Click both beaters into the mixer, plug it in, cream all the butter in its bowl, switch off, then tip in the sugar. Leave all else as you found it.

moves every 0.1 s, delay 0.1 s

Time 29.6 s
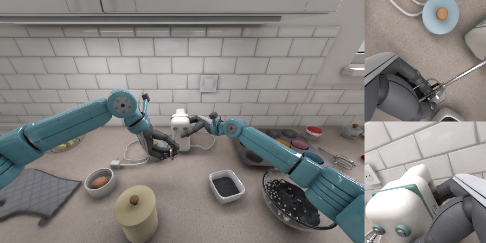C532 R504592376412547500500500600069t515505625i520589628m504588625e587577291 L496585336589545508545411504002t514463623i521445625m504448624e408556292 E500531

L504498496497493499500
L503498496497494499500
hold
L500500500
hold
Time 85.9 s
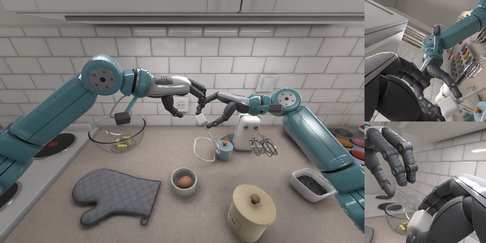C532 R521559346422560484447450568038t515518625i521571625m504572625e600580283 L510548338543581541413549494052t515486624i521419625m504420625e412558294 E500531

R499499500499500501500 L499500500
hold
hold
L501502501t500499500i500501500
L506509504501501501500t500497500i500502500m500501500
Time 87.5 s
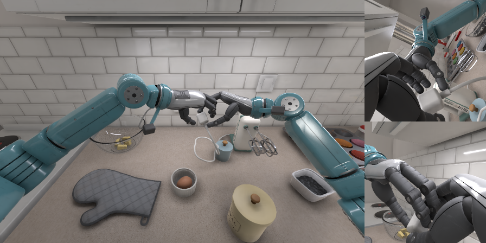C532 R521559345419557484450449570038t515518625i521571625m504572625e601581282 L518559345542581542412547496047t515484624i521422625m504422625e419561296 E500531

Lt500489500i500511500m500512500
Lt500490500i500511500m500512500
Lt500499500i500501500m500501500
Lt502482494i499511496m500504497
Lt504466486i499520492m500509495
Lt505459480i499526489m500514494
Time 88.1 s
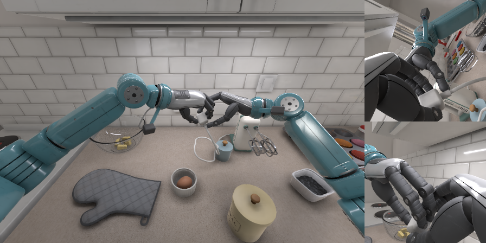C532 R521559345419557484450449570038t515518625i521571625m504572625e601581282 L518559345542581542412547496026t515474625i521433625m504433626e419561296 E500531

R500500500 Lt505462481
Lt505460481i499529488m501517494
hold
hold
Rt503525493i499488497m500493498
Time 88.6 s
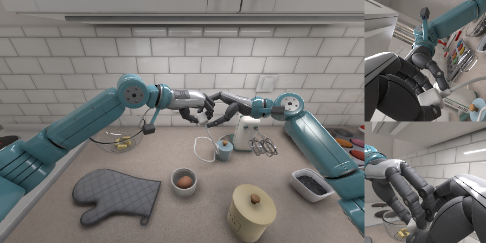C532 R521559345419557484450449570038t515518625i521571625m504572625e601581282 L518559345542581542412547496023t516472624i523434625m505433625e419561296 E500531

Rt501511498i500495499m500497499
Rt499500500i500501500m500501500
Rt500499500
Rt500498500i500502500m500502500
Rt500496500i500503500m500503500
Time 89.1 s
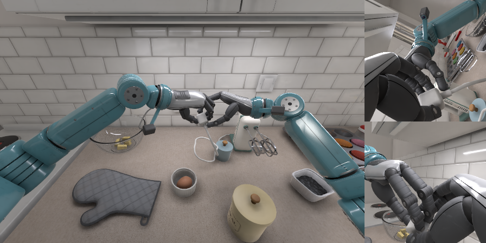C532 R521559345419556484451449570039t515518625i521571625m504572625e601581282 L518559345542581542412547496023t515472624i524435625m506433625e419562296 E500531

Rt500498499i500504500m500503500
Rt500500499 Lt506459479m499516493
Ri500503501m500503501
R505497501t500499500i500503500m500503500
R511492502i500503500m500503500
R516489503t500497501i500503500m500503500
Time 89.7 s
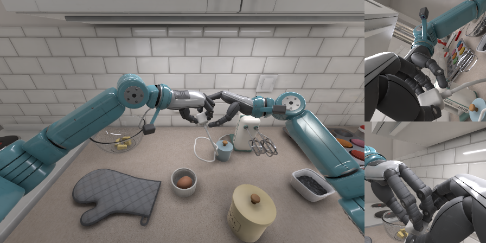C532 R522558346419557484450449570047t515515624i521577625m504578625e601581282 L518559345542581542412547496023t515473624i524435625m505433625e419561296 E500531

R519486504
R523483504t500499500
R527481505
R530479505
R529480505
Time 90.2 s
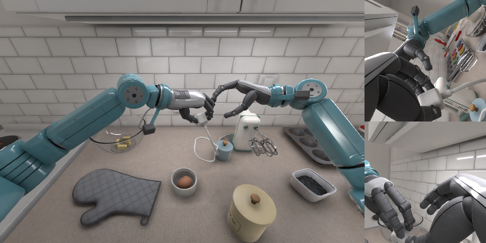C532 R534549348419557484450449570051t515513624i521580625m504580625e604576283 L518559345542581542412547496023t515473624i524435625m505433625e419561296 E500531

R519486504
hold
R501500500
Lt507459480
R500500500
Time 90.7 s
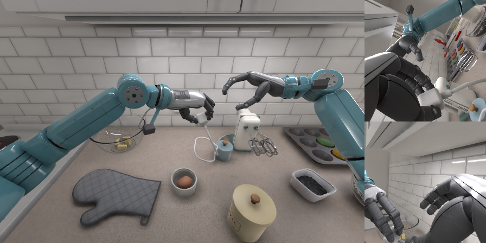C532 R541545349419557484450449570051t515513624i521580625m504580625e605571284 L518559345542581542412547496023t515473624i524435625m505433625e419561296 E500531

hold
hold
hold
L498500500 B500499499
L496500500500499500500 B500499497
L494500500 B500499495
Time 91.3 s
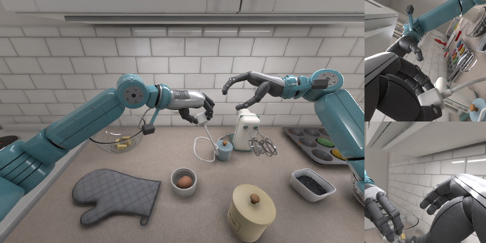C532 R541545349419557484450449570051t515513624i521580625m504580625e605571284 L517559345542581542412547496023t516473624i524435625m505434625e418561296 E500531

L492500500500498500500 B500499493
L489500500500498500500 B500498491
L487499500500498500500 B501498489
L485499500500498500500 B501497487
L483500501500497500500 B500497486
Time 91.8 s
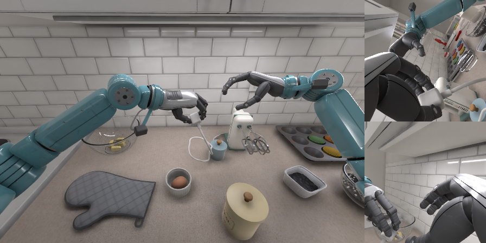C532 R541545349419557484450449570051t515513624i521580625m504580625e605571284 L512559345540581544412547493023t516473624i524435625m505434625e414562294 E500531

L481500500500496500500 B500497484
L479500499500496500500 B501496482
L477500499500496500500 B501496481
L477500500499496500500 B500496481
L475499498500496500500 B500496479
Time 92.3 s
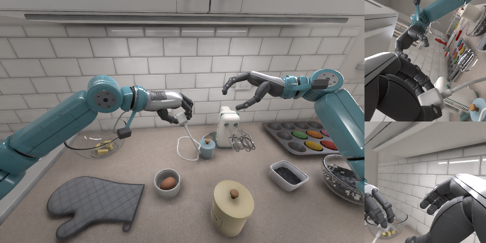C532 R541545349419557484450449570051t515513624i521580625m504580625e604571284 L500559345537581546413547487023t516473624i524435625m505434625e405563289 E500531

L474499497500496500500 B501496478
L474500498500495500500t507458479i496528487 B501495478
L473501498499495500500 B501495477
L473500496500495500500 B500495477
L473500495500496500500i502527489m501513495 B500495477
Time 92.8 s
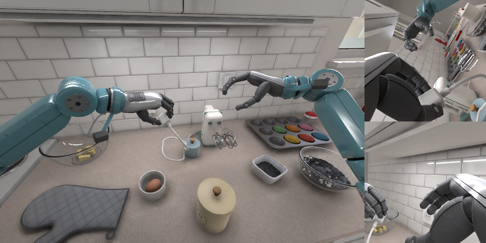C532 R541545349419557484450449570051t515513624i521580625m504580625e604571285 L486559344533581549415548479022t520473624i517434625m504436624e395563282 E500531

L473500495500496500500t501458479m501511495 B501495477
L473499496500495500500 B501496477
L474500495499495500500t498458480i499528488e482494482 B501496478
L475499494499496500500 B500496479
L476500494500496500500 B500496480
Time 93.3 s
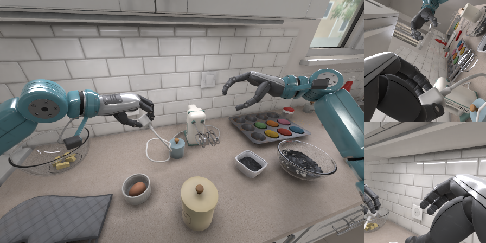C532 R541545349419557484450449570051t515513624i521580625m504580625e604571285 L472559341529581552417548472023t520473624i520434625m504436624e385562273 E500531

L478500494500496500500 B501496480
L479500494500496500500 B501496482
L481500495500497500500 B500496483
L483500495500497500500t500459480 B500497485
L485500495500497500500 B500497486
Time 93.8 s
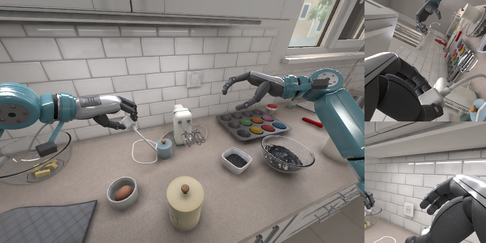C532 R541545349419557484450449570051t515513624i521580625m504580625e605571284 L460559338525580554419548466023t519473624i519434625m504436624e378560263 E500531

L486500496500497500500 B501498488
L489499496 B501498490
L491500497499499500500 B500498492
L493500498499499500500 B500499494
L495500498500499500500 B500499496
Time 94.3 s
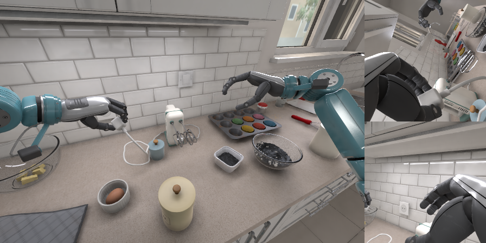C532 R541545349419557484450449570051t515513624i521580625m504580625e605571284 L454559336523581554420547463023t516472624i519434625m504435625e375559257 E500531

Lt501459480m501514494
hold
hold
hold
L500500500
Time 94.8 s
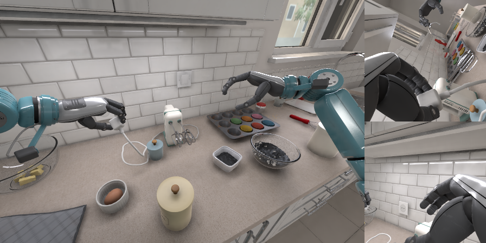C532 R541545349419557484450449570051t515513624i521580625m504580625e605571284 L453559336522581555420548463023t512472624i519434625m504433625e374558256 E500531

hold
L499500501t506460481m501517493
L489503512505496504500
L476508527511492509500
L469512536514490514500
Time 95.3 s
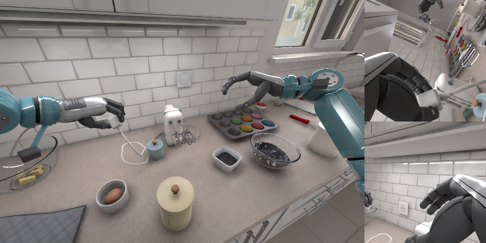C532 R541545349419557484450449570051t515513624i521580625m504580625e605571284 L450560340517578560420546462023t511472623i520434625m505433625e374559256 E500531

L468514538515490516500
L468518538515492518500t508460481m500517494
L468523538514493521500
L468527539513494523500
L468531539513496524500
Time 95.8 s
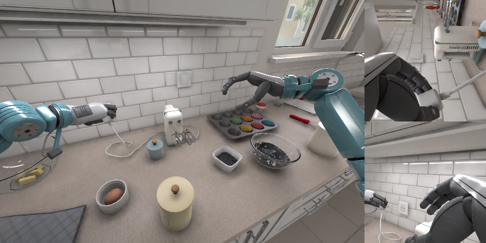C532 R541545349419557484450449570051t515513624i521580625m504580625e605571284 L431569361484560578413529460023t513472624i520434625m505433625e376562258 E500531

L467535539512498526500
L467538538511500527500
L478527526508500519500
L491511510503500509500
hold
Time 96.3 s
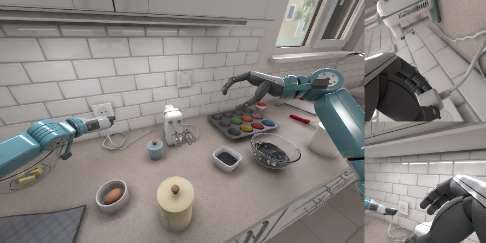C532 R541545349419557484450449570051t515513624i521580625m504580625e605571284 L416584378463535586408501460023t513472624i520434625m505433625e380569263 E500531

L500500500
L500501501
L496500510500500499500
L492498520501500498500
L490498525
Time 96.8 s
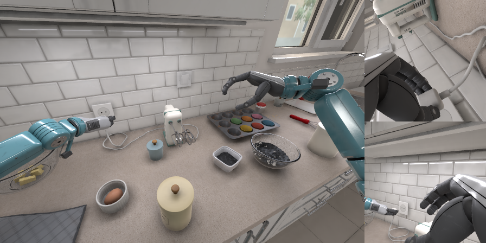C532 R541545349419557484450449570051t515513624i521580625m504580625e605571284 L415584381463535586408500461023t513472624i520434625m505433625e381569265 E500531

L490499525
L492499519500500499500
L495499513
L495499510t507460481m500517493
L496500510
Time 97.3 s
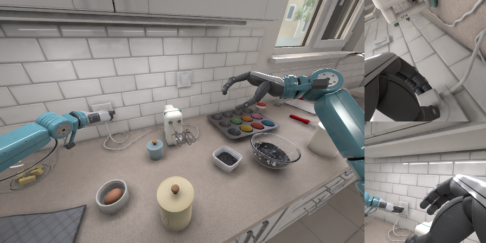C532 R541545349419557484450449570051t515513624i521580625m504580625e605571284 L411583391464535586408502461023t513472624i520434625m505433625e385565272 E500531

L497501508
hold
hold
hold
L498502507
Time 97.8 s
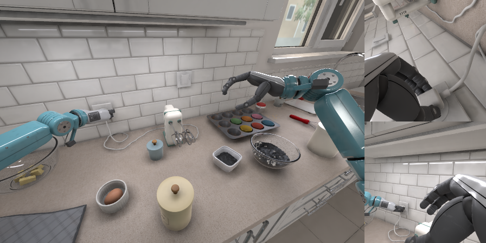C532 R541545349419557484450449570051t515513624i521580625m504580625e605571284 L410583393464535586408502461023t515472624i520434625m504434625e386564274 E500531

L495501512e506494509
L493501516e509493511
L492501519t505459480m500515494e511495513
L494501515
hold
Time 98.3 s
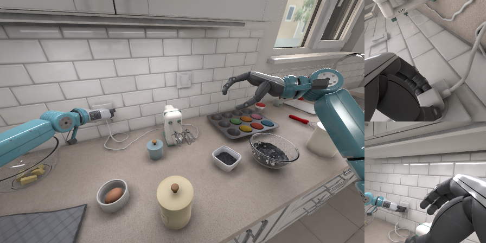C531 R541544350419557484450448570051t515513624i521580625m504580625e605571286 L409583397465536586408502461023t516474624i520436624m504435624e388562278 E500531

hold
hold
L496501507
L499500501500500500500t503467487i500520493m500510497
L500500501t501488497i500507498m500504499
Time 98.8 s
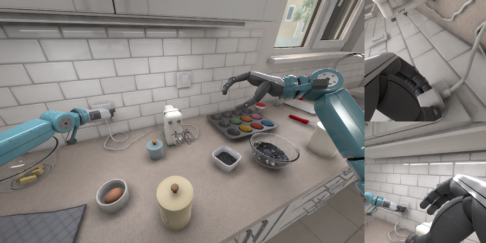C531 R541544349419557484450449570051t515513624i521580625m504580625e605571285 L409583396464536586408501461023t515474624i520436624m504435624e388561277 E500531

Lt500501500i500500499m500500499
Lt500501500i500499500m500499500
Lt500501500i500498500m500498500
Lt500501500i500498500m500498500
Lt500506500i500494500m500494500
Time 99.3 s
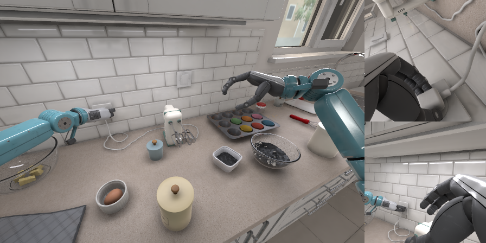C532 R541545349419557484450449570051t515513624i521580625m504580625e605571284 L409583395464536586408501461029t515477624i520433624m504433624e388561276 E500531

Lt500510500i500489501m500488501
Lt500507500m500491501
Lt500503501i501495501
L500500498i501498500m500497500
L503500493t500501500i501498500m500496500
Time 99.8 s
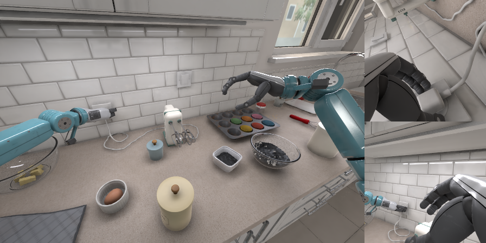C532 R541545349419557484450449570051t515513624i521580625m504580625e605571284 L409583395464536586408502461047t515485624i521423625m504423625e388561276 E500531

L506500486m500497500
L509497479t500504500i500495500m500496500
L510492474t500502500i500497500m500498500
L512489471t500506500i500494500m500495500
L512488472
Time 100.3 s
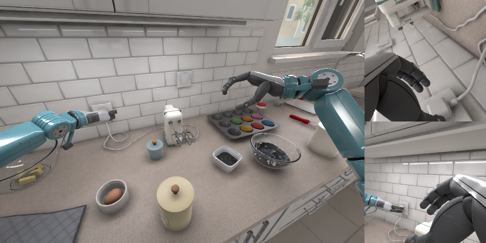C532 R541545349419557484450449570051t515513624i521580625m504580625e605571284 L413581385464536586408502461054t515487624i521419625m504418625e383563269 E500531

L508492482
hold
hold
hold
hold
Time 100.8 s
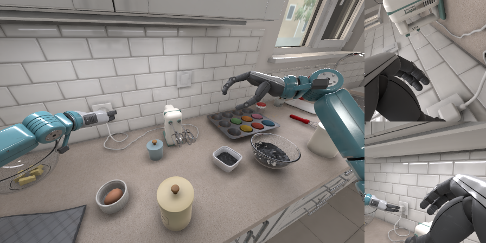C532 R541545349419557484450449570051t515513624i521580625m504580625e605571284 L416578379464536586408502461062t515492624i521415625m504415625e380563265 E500531

hold
R498498498509497495500t500498500i500502500m500502500 L509500501495497490500t500502500i500498500m500498500
R497496495519494490500i500503500m500503500 L518499502491493480500
R496495494523493488500t500497500i500504500m500503500 L522499503489492476500t500503500i500497500m500497500
R496496493523492487500i500502500 L522500503488492475500
R496496493523492488500t500497500i500503500m500503500 L522500503488492475500t500503500i500497500m500497500
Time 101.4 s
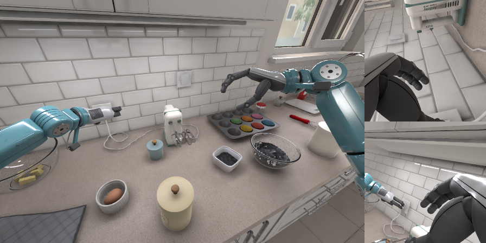C532 R540544348429570495438441551056t515511624i521583625m504583625e604569285 L423579379470556577415521452066t515494624i521413625m504413625e383565268 E500531

R496497493523492488500 L521500502489492476500
R496496493522491488500t500497500i500503500m500504500 L521500502489492476500t500503500i500497500m500497500
R496496493522491488500m500502500 L521500503489492476500
R496497493522490489500t500496500i500503500m500503500 L520500503489492476500t500504500i500497500m500496500e511503511
R497498493522490489500t500498500 L520500503489492476500t500502500m500498500
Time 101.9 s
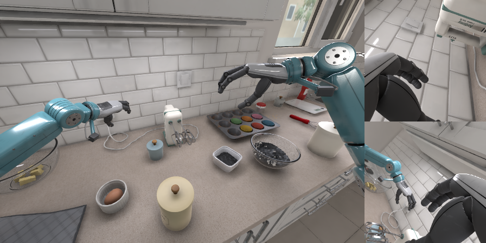C532 R539542345445582517419443514063t515508624i522586625m504586625e603565287 L435580380491580559439542433073t515497624i521409625m504409625e389569275 E500531

R497497493522490489500t500496500i500503500m500503500 L520501503489492475500t500504500i500497500m500497500
R496497493521490489500t500498500 L520502502489492475500
R496498493521489489500t500496500i500503500m500503500 L519502502489492476500t500504500i500497500m500496500
R497498494521489489500t500498500 L520501503489492476500t500502500m500497500
R497498494521489489500t500496500i500504500m501504500e501493500 L520502503489492476500t500503500i500496500m500497500
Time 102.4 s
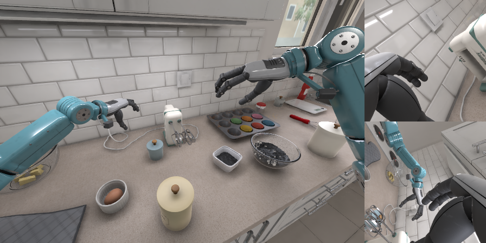C532 R537541342456580541410462477071t515503624i522590626m504590625e602562289 L447580381522588543471548417083t515502624i522405625m504404625e395572280 E500531

R497498493520488490500 L520503502489491476500m500498500
R498498493520488490500t500496500i499504500m500504500 L520503502489491476500m500498500
R497499494520488489500 L520504502489492476500t500501500
R497499494520488489500t500497500i500503500m500503500 L520503502489492476500
R497499494519487490500t501498500i500502500m500503500 L520504501489492476500t500501500i499499500m500499500
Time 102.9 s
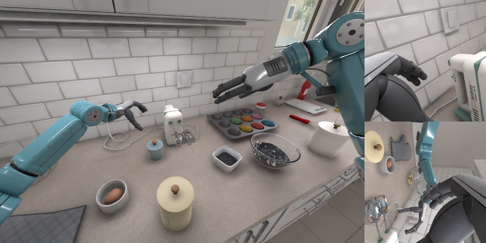C532 R536540340460569560414494449081t515499624i521595626m504595625e602559289 L459582382554578531504534406089t515505624i522401625m504402625e403578283 E500531

R499499494519487490500t501497500i500503500m500503500 L520504501489492475500
R498498494519487489500 L520505502489492475500i500499500m500498500
R498498494519486489500t500497500i500502500m500503500 L520505502489492476500
R498499495517487490500m500502500 L519504501490492478500e513513500
R499500497510492494500i500501500 L512502500493495486500
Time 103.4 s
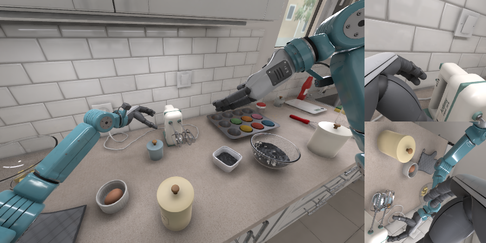C532 R535538337455553572432531434089t515495624i521599625m504599625e602557290 L471583382580553527528507404091t515506624i521400625m504400625e411585283 E500531

R500500499 L505501500
hold
R500500500500500500500
R500500500501499499500
R500500498507494496500
R499499496514489492500
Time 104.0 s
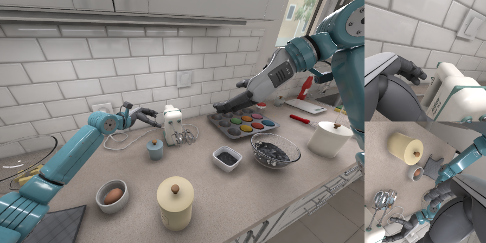C532 R534538336453550573437538433090t515494624i521600625m504599625e601557290 L473583382584547527531500405091t515506624i521400625m504400625e413587283 E500531

R498498495517486490500
R498498495517485489500
R498498496516484489500
R499499496516484489500e502493499
R499498496516484489500e506489497
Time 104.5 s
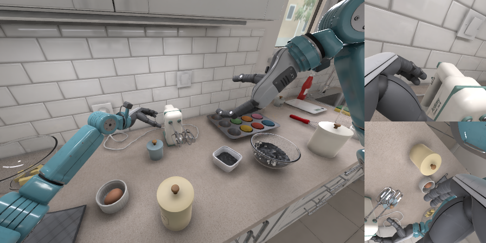C532 R533537334442538572463566435090t515494624i521600625m504599625e601555290 L473583382584547527531500405091t515506624i521400625m504400625e413587283 E500531

R499498495514485490500e508488496
R499499497509491494500
hold
hold
L512506504
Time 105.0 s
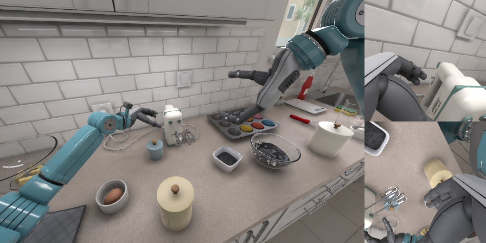C532 R532536332433533567485582445090t515494624i521600625m504599625e604551289 L473583382584547527531500405091t515506624i521400625m504400625e413587283 E500531

L523512509
L527514510500501500500
L524513509
L521512507
L518510506
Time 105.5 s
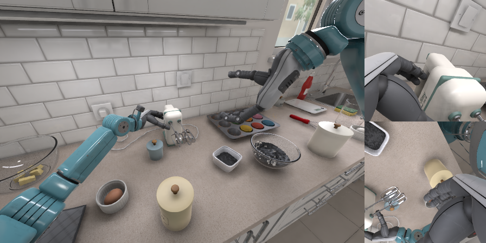C532 R532536332433533567485582445090t515494624i521600625m504599625e603551289 L483588386584547527530500405091t515506624i521400625m504400625e421588286 E500531

L511506504
hold
L501500500
Li500503500m500503500
Li500509500m500509500
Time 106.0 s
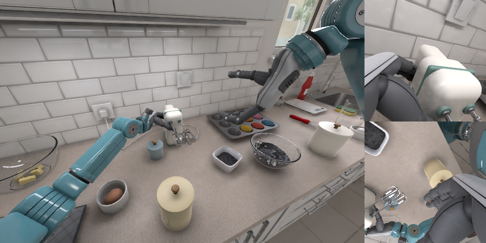C532 R532536332433533567485582445090t515494624i521600625m504599625e604551289 L488591388584547527530500405091t515506624i521400625m504400625e426588288 E500531

Li500512500m500513500
Li500512500m500513500
Li500512500m500512500
Lt501498500i501500500m501500500
Lt501480502i500509500m500504500
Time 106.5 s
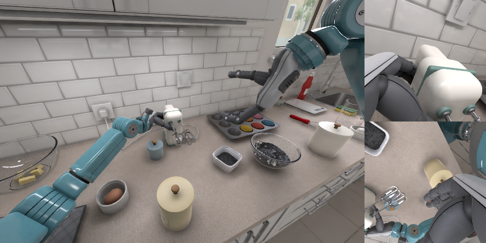C532 R532536332433533567485582445090t515494624i521600625m504599625e604551289 L488591388584547527530500405079t515507624i521413625m504413625e426588287 E500531

Lt502461501i500519499m500509499
Lt502451495i499531495m500516497
Lt502459496i499532495m501518497
Lt503460494i499534494m501521496
hold
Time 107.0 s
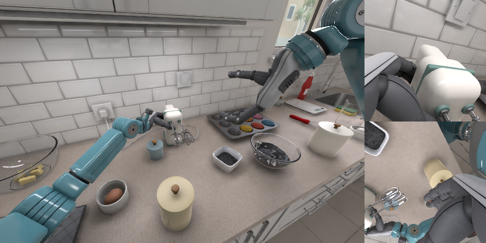C532 R532536332433533567485582445090t515494624i521600625m504599625e604551289 L488591388584547527530501405068t514495626i521412625m504412625e426588287 E500531

hold
L501488500
L501476499
L501465499501500499500
L499460497502501499500t507459494
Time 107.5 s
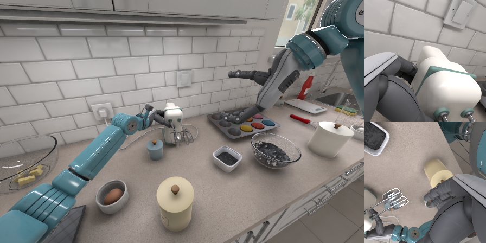C532 R532536332433533567485582445090t515494624i521600625m504599625e604551288 L489586387584548526530500405068t511496625i520414626m504413626e425587288 E500531

L499456493506503499500
L501453488510505500500t508458494m500519496
L502452483513507500500e487491500
L503453480514507500500e486493499
L504460475514507500500t509458494e486498496
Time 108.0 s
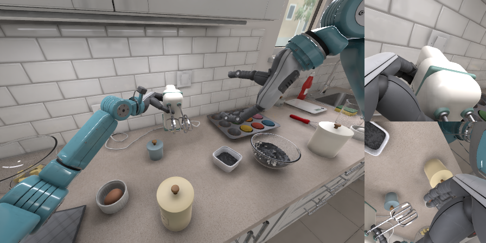C532 R532536332433533567485582445090t515494624i521600625m504599625e604551289 L489564382586544527523514404068t512496625i520414626m503413625e422582290 E500531

L504469472514508499500e486503493
L504476472516509499500e485506491
L504480473518510500500e485506490
L504485472518510500500e485506489
L504485470518510499500e484505489
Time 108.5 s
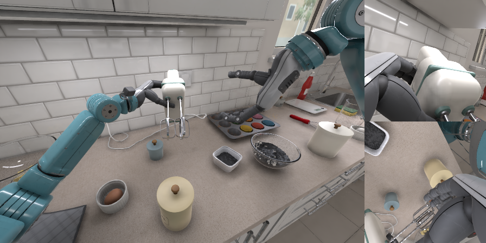C532 R532536332433533567485582445090t515494624i521600625m504599625e604551289 L492550368589537525508542409068t514497625i520415626m503414625e414583286 E500531

L505486467518510499500
L505486466519510500500
L505486466519511500500
L505486466519511499500
L505486466519510499500t504456494i501530494m502516496
